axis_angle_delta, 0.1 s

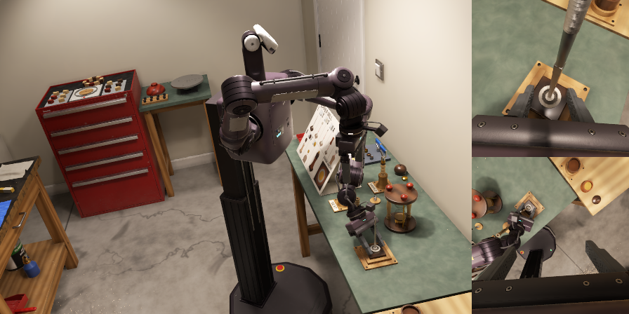R 475 -229 452, 0 0 -100, 0 -100 0, 110. L 511 -118 45, 57 -30 -77, -47 -88 0, 52. Base. Camera 831 -1342 1222, -49 71 -51, 86 48 -16

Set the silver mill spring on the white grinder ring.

right position: 0.0 0.0 0.0; rotation: -0.73 -0.68 -0.02 0.1
left position: -0.1 0.2 0.0; rotation: -0.89 -0.43 0.11 0.1
base: 0.0 0.0 0.0
